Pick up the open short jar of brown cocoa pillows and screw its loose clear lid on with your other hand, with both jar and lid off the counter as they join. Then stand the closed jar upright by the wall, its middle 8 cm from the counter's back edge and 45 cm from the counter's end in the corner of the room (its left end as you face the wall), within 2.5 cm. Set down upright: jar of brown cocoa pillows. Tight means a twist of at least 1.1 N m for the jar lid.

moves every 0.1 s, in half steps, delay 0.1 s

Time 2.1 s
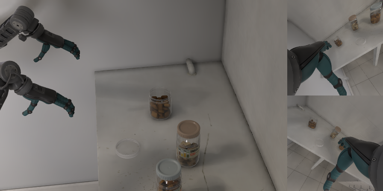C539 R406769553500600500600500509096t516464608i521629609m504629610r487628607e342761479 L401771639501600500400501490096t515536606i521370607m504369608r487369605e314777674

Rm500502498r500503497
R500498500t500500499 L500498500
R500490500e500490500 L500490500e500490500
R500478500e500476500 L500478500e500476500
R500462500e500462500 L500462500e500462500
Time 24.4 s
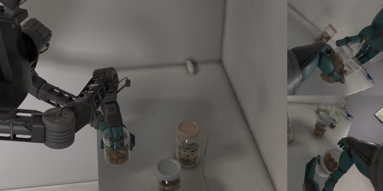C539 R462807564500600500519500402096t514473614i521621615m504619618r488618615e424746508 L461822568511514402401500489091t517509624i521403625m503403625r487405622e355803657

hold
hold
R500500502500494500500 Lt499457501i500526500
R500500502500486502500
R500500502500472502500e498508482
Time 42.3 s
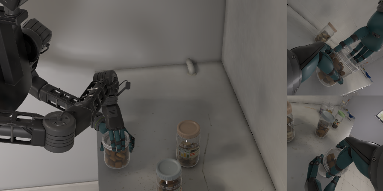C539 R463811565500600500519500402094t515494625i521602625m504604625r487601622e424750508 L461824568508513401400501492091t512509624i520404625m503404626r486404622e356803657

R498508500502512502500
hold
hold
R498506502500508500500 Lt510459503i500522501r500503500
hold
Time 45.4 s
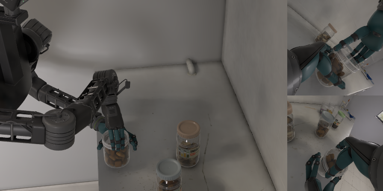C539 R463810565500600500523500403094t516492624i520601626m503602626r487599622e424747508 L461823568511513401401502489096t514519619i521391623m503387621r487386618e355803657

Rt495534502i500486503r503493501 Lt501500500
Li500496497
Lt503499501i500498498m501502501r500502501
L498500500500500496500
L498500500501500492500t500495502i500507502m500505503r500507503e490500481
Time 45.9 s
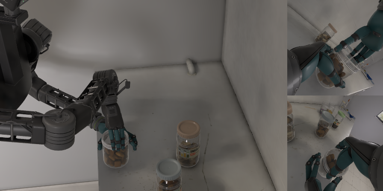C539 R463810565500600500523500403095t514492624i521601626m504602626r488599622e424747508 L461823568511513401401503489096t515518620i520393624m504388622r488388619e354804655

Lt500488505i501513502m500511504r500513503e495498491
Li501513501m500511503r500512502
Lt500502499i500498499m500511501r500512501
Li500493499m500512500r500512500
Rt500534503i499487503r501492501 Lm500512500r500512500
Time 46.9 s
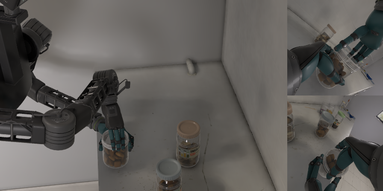C539 R463810565500600500523500403095t513491624i522601626m504602626r488599622e424747508 L461823568511513401401505490092t514511623i521404626m504405625r487406622e353803654

Rt500509502i499497501m500496500r500498500 L500500500500500500500t502459504i500525499m500519498r500505500
Rt500499500i500501500m500501500r500501500 Lr500505500
Rt500497499i500503499m500503500r500503500 Lm501517498r500505500
Rt501496499i500505498m500505499r500503500
Rt502490495i499508495m500511495r500512496
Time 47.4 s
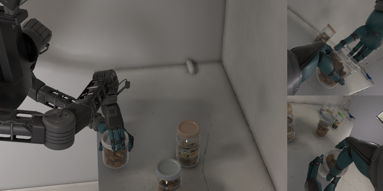C539 R463810565500600500523500403096t513487623i522604625m504605626r487602622e424747508 L461824568511513401401505490091t515512623i521406626m504407625r487408621e353803654

Rt502491496i499513492m500508496
Rt501494497i499510494
Rt501500499i500503498
Ri500498502
R498500500
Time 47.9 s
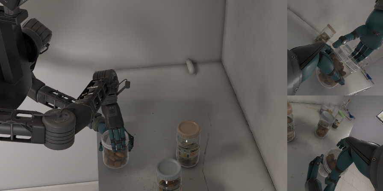C539 R463810565500600500523500403096t515481619i521614619m504613622r487613618e424747508 L461823568511513401401505490091t515512623i521406626m504407625r487408621e353803654

R496500498500494500500e497514490
R492502499500486500500e496518484
R492502499500484500500e499510488
R494500501500488498500e499506492
R496500500500494498500 Lt502459504
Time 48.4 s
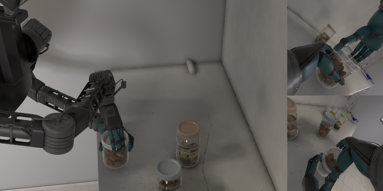C539 R461810565500600500532500405096t515481619i521612621m504613622r487613618e424750505 L461823568511513401401505490091t515512623i521406626m504407625r487408621e353803654

hold
hold
hold
R500502498496500504500t500501500i500498501m500499500
R500504496495500509500t500507502i500494502m500497500r500494503
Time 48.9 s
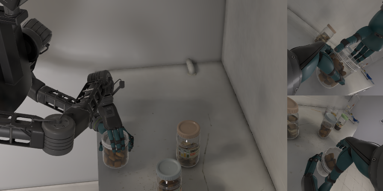C539 R461810565499600499533499406096t515482619i521612621m504613622r487613618e423750505 L461823568511513401401505490091t516512623i521405626m504407625r487408621e353803654

Rt500508505i500490505m500489504r500489503 Lt500460504m500516499
Rt500508505i500489504m500489504r500488503
Rt500507504i500490503m500491503r500490501
Rt500497499i500501500m500489501r500487500
R498502500m500488500r500488500
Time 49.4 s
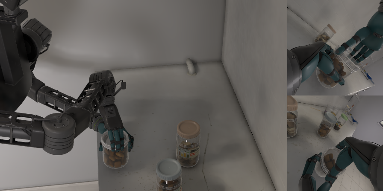C539 R461810564497600497533499405096t515485622i521604625m504600625r487597621e424750506 L461824568511513401401505490091t514513623i521406626m504407625r487408621e353803654

Rt500508502i500497501m500499500r500501500
R498502502t500514504i500493502m500502500r500505500 Lt502461505
Rt500515504i500494502m500501500 L502498498
Ri500494502m500497501r500499500
Rm500495500
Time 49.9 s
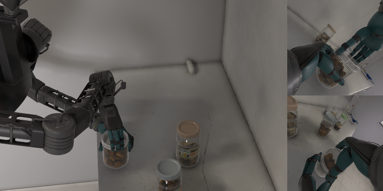C539 R461810564497600498533499406096t515488623i521604625m504602625r487598621e423750506 L461824568511513401401505490092t514513623i521406626m504407625r487408621e353803654

R500506502500508500500e501494508
R500508502500516500500t500512503i499492502e502494514 Lt503462505
R500508502500518500500e502494516
R500508502500518500500t504514504i498491502m500494501e502494516
R500506500500514500500t507516504m500493501r500497501e501496512 Lt506462505
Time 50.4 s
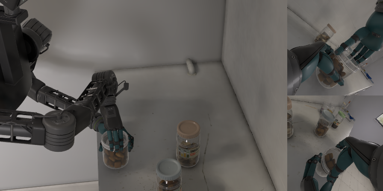C539 R461811564497600498522498403096t510488623i522603625m505602625r487598621e424748509 L461824568510513401401505491091t512513622i521406626m503407625r487408622e354803654

R500506500500510500500
Rt509518504i498492502m499491500r500495501
Rt510518505m499491501
Rt511519505i498490503m498490501 Lt508462505i499523500
Rt510521505i498489503
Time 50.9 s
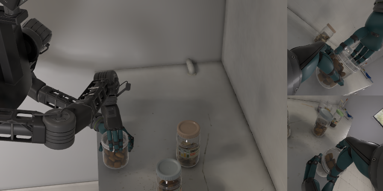C539 R461811564497600498520498402096t512488623i522603625m505602625r487598621e424748509 L461824568509513401401505491091t513513622i520406626m503407626r487408622e354804654

hold
R498506502t510524505i498487503
hold
R498506502t510525505i498486503m499490500
Rt509526504m499489500
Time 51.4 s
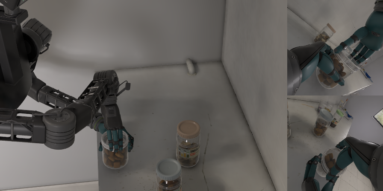C539 R461811564497600498520498402096t514490624i522603625m504602625r487598622e424748509 L461824568509513401400505492091t514513622i519406626m503408626r487409622e354804655

hold
Rt509528504i498485503m499488500r500494501 Lt507463505i501523500
hold
Rt509530504i497483503m499487500
hold
R498506502t509532504i498483504m499486501
R498504502500508500500t509533504i498482504
R498504502500510500500t509535504r500493501e501496510
R498504502500512500500i498479504e501494510
R498504502500512500500t509537504m499486500r500494501
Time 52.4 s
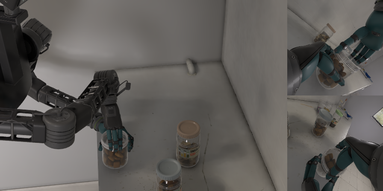C539 R461811564497600497518498402096t514489623i522603625m504601626r487598622e424746510 L461824568509513401400505492091t515514622i520407626m503409626r487410622e354804655

R498506502500512500500
R498506502502512502500
R498506502502510502500t512537504e501498508
hold
hold
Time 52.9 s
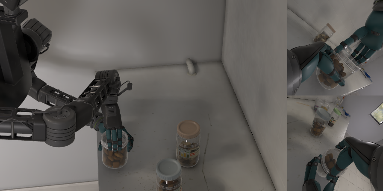C539 R461810564497600497514497401096t513489623i522603625m505601626r487598622e424745511 L460824568508513401400505493091t515515622i520408626m503409626r487410622e355804655

Rt513537504i496480504
Lt507463506i500521500m501513498r499503500
hold
R498506502500510500500t514537503m498486500
R500506502500514500500
R498506502502516500500
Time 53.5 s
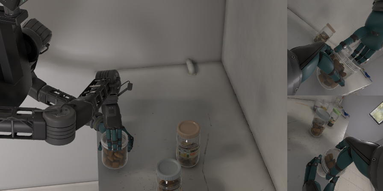C539 R461810564497600496512497401096t516490624i521602625m504601626r487598622e424746511 L460824568508513401400505493091t515515622i520408626m503409626r486411622e355804655

R498506502502514500500e501500510
R498506502502512502500t510535503m499485500
Lt507464506m501512498r501502500
R498506504502510500500
hold
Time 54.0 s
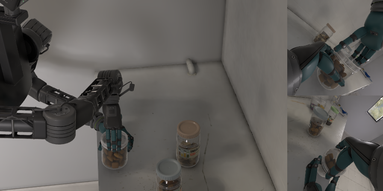C539 R461810564497600497507497400096t516490624i521602625m504601626r487598622e424745512 L460824568508513401400505493091t514515622i520408626m504410626r486412622e355804655

hold
R496506502502510500500
R496506502500514500500t509535503e499502508
R496506502500516500500
R496506504502516500500
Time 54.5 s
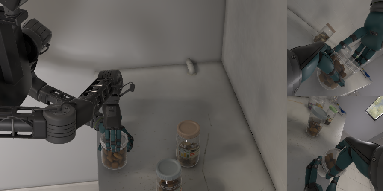C539 R461810564497600496503497400096t514491624i521602625m504601626r487599622e424744512 L460824568507513401400505493091t513515622i520409626m504410626r487412622e355804655

R496506502
R498506502502512502500e498502504
hold
hold
R496506504t513534503 Lt510463506m500511498r500502500
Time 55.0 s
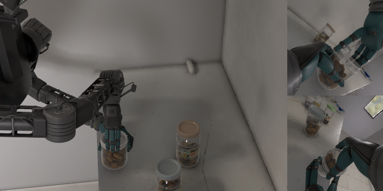C539 R461811564496600497500497400096t514491624i521602626m505601626r487599622e424744513 L460824568507513401400505493091t513516622i520409626m504410625r487413622e355803655

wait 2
R496506504502512500500
R496506504502516500500e499504506
R495506505502516500500
R495506507502514500500 Lt510463506i500518499r501504500
R497506506502512500500
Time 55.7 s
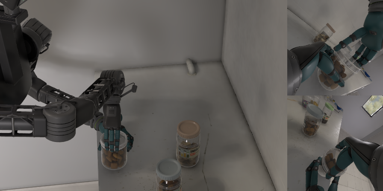C539 R461811564497600497496496400096t516491624i521602625m505601626r487599622e424744513 L460824568507513401400506493090t513516621i520410626m503412625r487414622e355803655

Re501498508 Lt511463506m500508499r501501500
R496506504502510500500 Lt512462506r500498500
hold
R497506506504508502500t508533503m498484500 Lt512461506r500501500
Lr500504500
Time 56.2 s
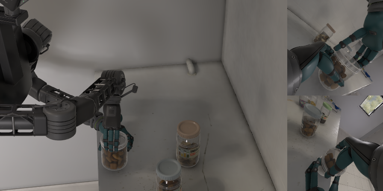C539 R461811563497600495493495400095t519491624i521602625m504601625r487598622e425743514 L460824568508513401400506493089t513515622i520410626m503412625r487414622e354804656

Rt504532503
R497504508504504500500 Li500517500r500499500
R497502508504498500500
R499500506504492502500t503532503r501493501
R499500506506490501500e501508494 Lt513461506i500518500r500502500
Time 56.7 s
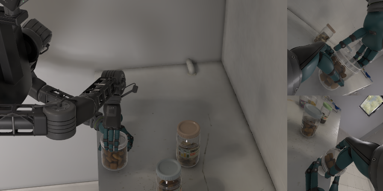C539 R461810563497600495496495400095t520492624i520602625m503601625r487598622e425743514 L461823568509513401400506492088t513514622i520410626m503412625r487414622e354804655

R497502508506492501500t500532503m500484500 Lt509471505i500514500m500506499
R495502509504496500500t498532503i499480503 Lt502491503i500505500m500502500r500501500
R497504508504498500500t496531503m501484501 Lt498501499i500499500m500499500r500498500
Rt495531503 Lt499504498i500497500m500497500r500495500
Rt494531503m501483501r502493501 Lt501505497i500495500m500495500r500494500
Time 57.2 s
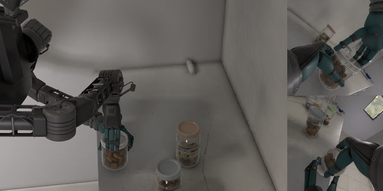C539 R461810564496600496503496400094t521491624i520600626m503601626r487598622e425743513 L461823568510513401401506490092t512517621i520408626m503411625r487414622e354804655

Rt493532503i500483503m501484500r502494500 Lt502510494i501479494m500476497r500477497
Lt507513490m501475496
R500498500t495534503i500486503m501486500r502495500 Lt499506495i501486495m501480496r500482496
Lt500497501m501495498r500491497
R500498496505500495500e498516480 Lt498493505
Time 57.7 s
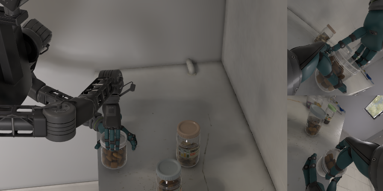C539 R461810565497600497502498400095t515489624i521600626m504600626r487597622e425744513 L461823568511513401401505490096t515529613i521387620m504385621r487389618e354804655

R499498494511500491500e496528462 Lt501491505
R497498494509500493500 Lt500494503
Lt501495501
Lt504496500
Lt502496500
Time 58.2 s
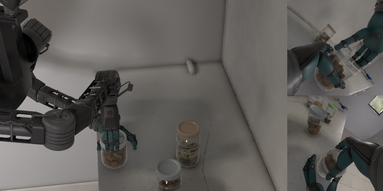C539 R461810564501600503502503400096t514489623i521600626m504599626r488597622e424747507 L461823568511513401401505490096t515519618i521387620m504386621r487386617e353803654

R500500500
Lt500499501
hold
R506500501 Lt500500501
R514500502 Lt500502500r500504503
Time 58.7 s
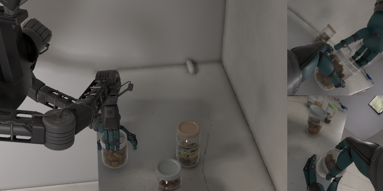C539 R461810564501600503502503400096t514489623i521600626m504599626r488597622e424747508 L461823568511513401401505490096t516518619i521387620m504386621r487386617e353803654

R514500502 Lt499498501i500503501m500502500r500506504
R512500501t500534504r501494501 Lt499492503i500506502m500504501r500501501
R506498499 Lt500485504i500509503m500506501
Lt500501500i500498500m500499500
Lt500499500i500499500m500500501r500504502
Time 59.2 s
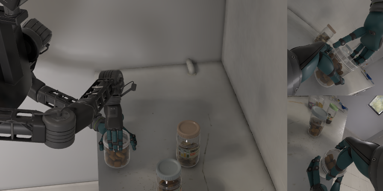C539 R463810564501600503502503400096t514489623i521599626m504599626r488597622e424747509 L461823568511513401401505490096t515509622i521394623m504390622r487388619e354803654

Lt500510497i500503502m500507503r500512503
Li500510503m500510503r500513502
Lm500510502r500511501
Lt500503499i500508501m500511501r500512500
Rt501535504i499486502r501495500 Li500503501m500514501r500512500
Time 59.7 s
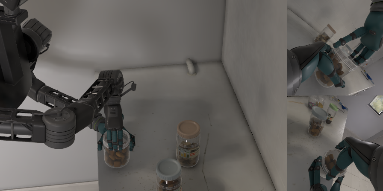C539 R463810564501600503502503400096t514489623i521599626m504599626r487597622e424747509 L461823568511513401401505490096t515519619i521400625m504401625r487403622e354803654

Lm500513501r500511500
Lt500496501i500505501m500501500r501501500
R502500502t502535504m501487500r501494501 Lt500483505i500513501m500501500r501499500
Lt500470506i500520501m500505500
Lt501466505i499522501m500510500r500505500
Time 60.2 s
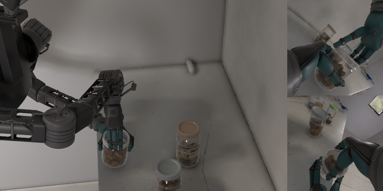C539 R464810564501600503502503400096t514488623i521599626m503599626r487597622e424747509 L461823568511513401401505490093t514514621i521404625m504407625r488409621e354803654

Lt502469503r500507500
Rt502526504i498490502m501491500r500495501 Lt502468503i499526500m501514499
Rt500509502i499497501m500497500r500498500 Li500527500
Rt500499500i500501500m500501500r500501500 Lt501469503
Rt500497498i500504499m500503500r500503500
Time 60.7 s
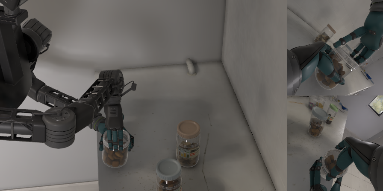C539 R464810564501600503503502400096t513487623i522600626m504600626r487598622e424747509 L461823568511513401401505490092t515512622i521404625m504406626r487409621e354803654

Rt500495497i500506498m500505500r500503500
Rt501492495i500511495m500512496r500516496
Rt501495498i499510495m500511495r500514496
Rt501498499i499507496m500507496 Lt499469503
R500500498500498500500i500505497
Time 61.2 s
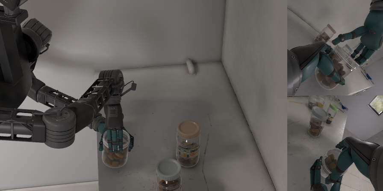C539 R464810565501600503502503400096t514480619i521608623m504613622r487613618e424747509 L461823568511513401401505490092t516513622i521404625m504407626r487409621e354803654

R498502500498486500500e499504494
R496502502498472500500e499510490
R492502503498464500500i500504497e498512484
R492500501496462500500i500504497e496518480
R494500501496464500500i500504497e496514480
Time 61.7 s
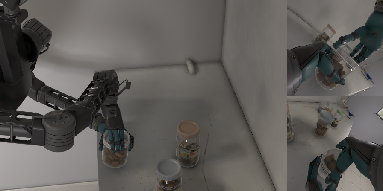C539 R462810565500600501527501404096t515481619i521608623m504613622r487614618e424749506 L461823568511513401401505490092t516513622i521404625m504407626r487409621e353803654

R496500502498470500500i500504497
R498500502500482500500i500504497e499504490 Lt498470503
Ri500504497
R500500500500500500500
R500500500
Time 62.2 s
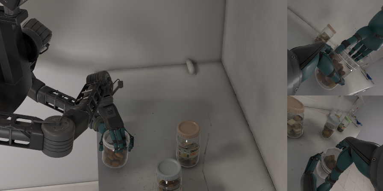C539 R462810565500600500540500408096t515481619i521608623m504613622r487614618e423751504 L461823568511513401401505490092t515513622i521404625m504407626r487409621e354803654

hold
R502502500499500508500
R504504500500500516500t501502501i500502498m500499501r501498501
R504504500502500516500
R504504498502500514500
Ri501504497 Lt499471503m500513499
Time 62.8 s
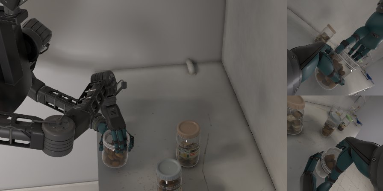C539 R462811565489599500540505408096t515483620i520608623m504612623r488612619e423751505 L461823568511513401401505490092t515513622i521404625m504407626r487409621e353803654

Ri501505496
Ri501506495
Rt500510504i500497501m500488503r500488503
Ri500502499
Ri500503499m500489502r500489502
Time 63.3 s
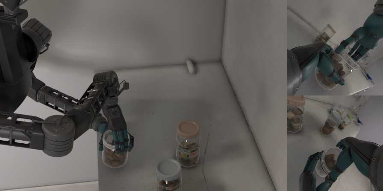C539 R462811565488599501540505408096t515487622i521611621m504606624r488606621e423751505 L461823568511513401401505490092t515513622i521404625m504407626r487409621e354803654

Rt500494498i500505497m500488500r500487500 Lt500472503i499527500
R500500500t500501500i500494502m500498500r499500500
Rt500517503i500485506m500495501r500503500
Rt500536504i499478507m500494501r500507500
Rt500535502i499481504m500490500r500501500
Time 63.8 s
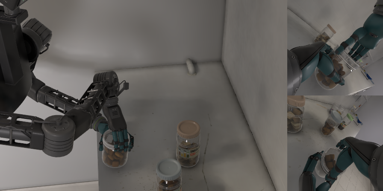C539 R462811565488599501540505408096t516491623i521604624m504602625r488600622e423751505 L461823568511513401401505490092t515513622i520404625m503407626r487409621e354803654

Rt500536502i499477504m501477499r500495501
Rt500538502i499476504
Rt500539502m501476499 Lt499473503
Ri499478504m501478499r500498500
Ri499480503m501479499
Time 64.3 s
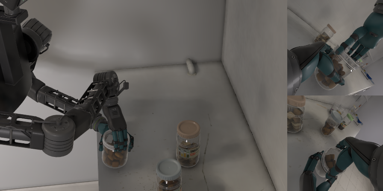C539 R462811565488599501540505408095t516491624i522601625m503600626r487598622e423751505 L461824568511513401401505490092t514513622i520405625m503407626r487409621e353803654

hold
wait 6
R500502502498508500500 Lt501474503
R500502502496516500500
R500502504498518500500e502494518
R500502502498518500500
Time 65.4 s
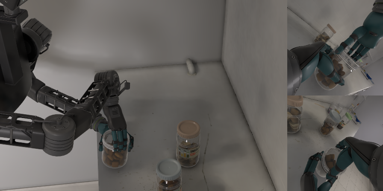C539 R462811565488599500534504406095t512491624i523600626m504601625r488598622e423751508 L461823568510513401401505490092t514513622i520405626m503407626r487410621e354803654

R500502502498516500500t506542502i496481502r500497500e502490514
R498502500498512500500t509542503
R498502500498510502500t512542503r500496501
R498502500500508502500
Rt514543503i496482503r500495501
